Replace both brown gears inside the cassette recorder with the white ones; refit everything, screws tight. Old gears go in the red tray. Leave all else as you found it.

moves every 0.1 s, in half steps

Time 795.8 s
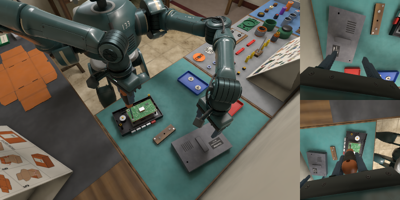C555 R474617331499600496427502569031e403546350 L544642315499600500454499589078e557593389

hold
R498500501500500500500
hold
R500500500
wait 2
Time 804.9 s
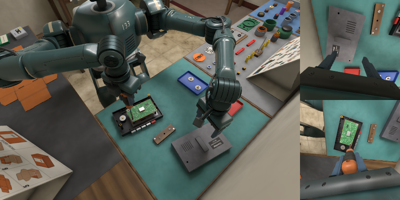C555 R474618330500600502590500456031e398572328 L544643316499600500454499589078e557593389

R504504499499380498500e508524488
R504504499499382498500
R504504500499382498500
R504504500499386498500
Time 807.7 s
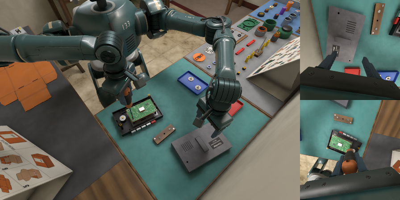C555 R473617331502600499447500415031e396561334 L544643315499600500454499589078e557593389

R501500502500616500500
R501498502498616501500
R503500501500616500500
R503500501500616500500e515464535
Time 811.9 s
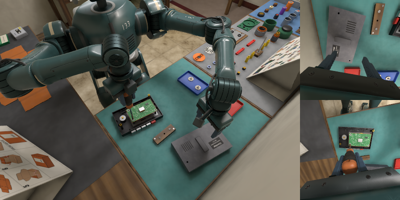C555 R474618331497600500568501573031e402579325 L544643316499600500454499589078e557593389

R500504500499478498500
hold
hold
R502502499500504500500
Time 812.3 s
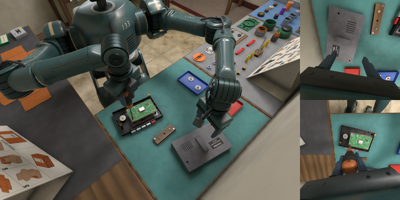C555 R474618331498600500561501579031e402580324 L544643316499600500454499589078e557593389

R502500499500508500500
R500496500500510500500
R500494500500510500500
R500492500
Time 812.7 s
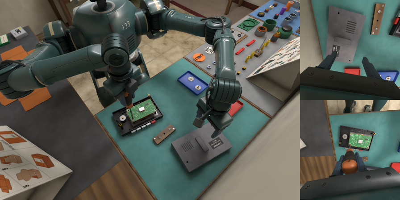C555 R474618331498600500566501575031e402580325 L544643315499600500454499589078e557593389

R500488500e498486505
R500472500e496470512
R496456501e494460517 L496500501500500500460
R480454503500504500500e480466514 L474502506500500500460
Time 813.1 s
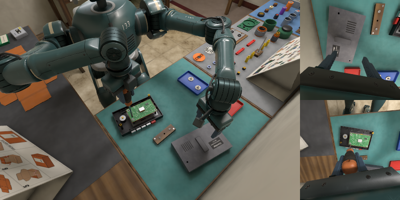C555 R474612331498600500566501575031e401574327 L544643316499600500454499589078e557593389

R458466503500508500500e456468515 L447504512500500500460
R427482504500512500500e424474514 L415506520499500498460
R401492506500516500500e398488513 L396508525499500498460
R387496507502520499500e388504515 L386510527500500500466
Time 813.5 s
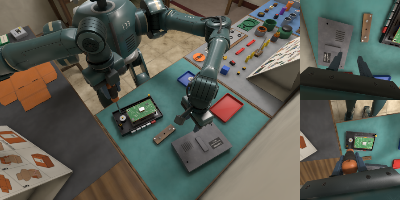C555 R460608332498600500572501569031e387569329 L529644319500600500454500589043e556592388

R385498508502520499500 L386510527
R385498508501520502500 L389510528
R383498508501520502500 L387510528
R385498508501520502500 L386510527
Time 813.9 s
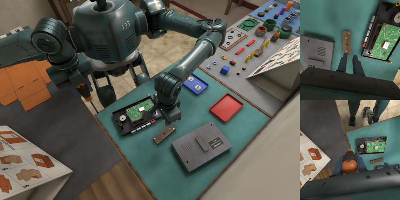C555 R436607333499600501582500558031e364574334 L505646324500600500454500589018e551592383

R385496508500520500500e400534547 L386510527
R385496508500518500500e407536553 L388510526
R389498506501518502500 L394510526
R410498505501516502500 L414508520
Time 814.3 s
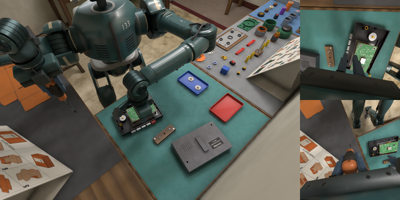C555 R413607334500600502589500546031e344582344 L481648329500600500454500589018e540591375

R439498504501510502500 L439506515
R471498503 L471502507
R489500500 L490500502
L500500500
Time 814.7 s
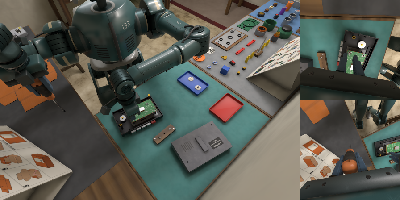C555 R404607334499600502591500542031e339587348 L473649331500600500454499589018e535591373

R500500500500502500500
hold
hold
L502516499
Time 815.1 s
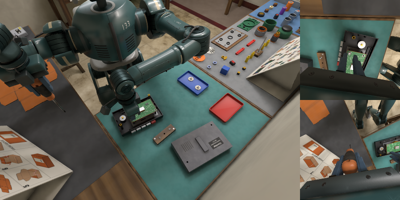C555 R404607334499600502591500541031e339587348 L473649331499600500454499589018e535591373

L503532497
L503536497
L502526499
L500514500
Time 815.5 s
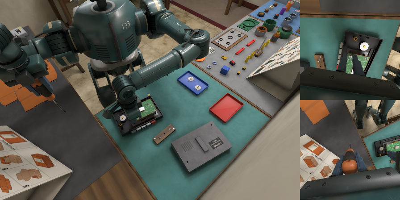C555 R404607334499600502591500541031e339587348 L474655331499600501454499589018e536594372

L500506500
hold
L500500500500500500482
hold
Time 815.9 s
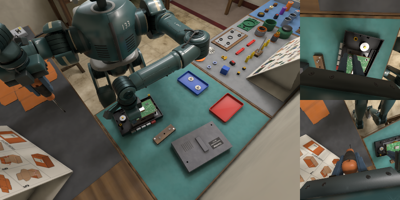C555 R404607334499600502591500541031e339587348 L474656331499600500454499589012e536595372

hold
L500500500
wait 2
L500498500
L500494500
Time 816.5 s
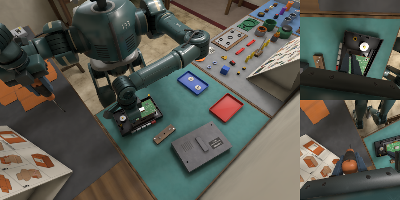C555 R404607334499600502591500541031e339587348 L473655331499600500454499589008e536595372

L500494500
L500494500
L500492500
L500488500
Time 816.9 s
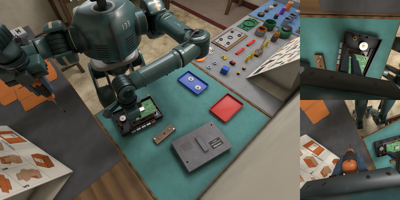C555 R404607334499600502591500541031e339587348 L473654331499600500454499589008e535594372

hold
hold
hold
L502486499
L506472498
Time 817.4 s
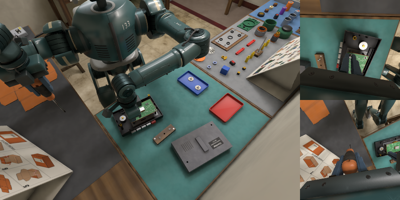C555 R404607334499600502591500541031e339587348 L474652331499600501454499589008e536593373

L519468493
L537478486
L567488472
L589496464
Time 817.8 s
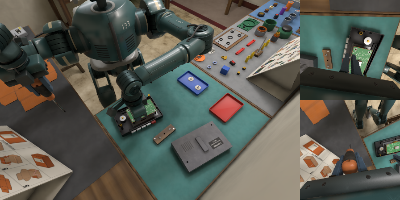C555 R404607334499600502591500541031e339587348 L481647328499600500454499589008e539591375

L600500460
L600502460
L585510465
L563524474
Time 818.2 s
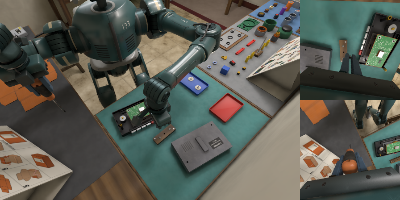C555 R404607334499600502591500541031e339587348 L501648320499600501454499589008e547594379

L539546483
L520560490
L507558495
L502544499
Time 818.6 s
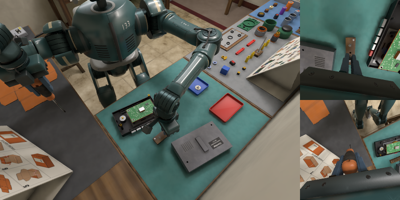C555 R404607334499600502591500541031e339587348 L507659318500600501454499589008e548599380

L498522501
L498508501
hold
hold
L500504500
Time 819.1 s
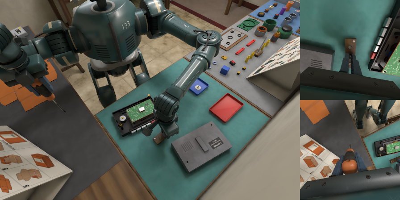C555 R404607334499600502591500541031e339587348 L507662318500600500454499589008e548601379

L500508500498500501500
L500514500
L500514500
hold
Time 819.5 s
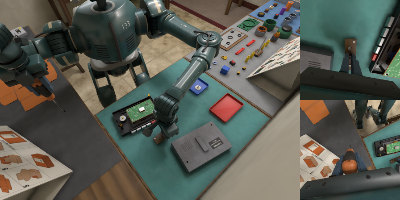C555 R404607335499600502591500541031e339587348 L506664318499600500454500589008e549602380

hold
hold
L500504500500500500510
hold
hold
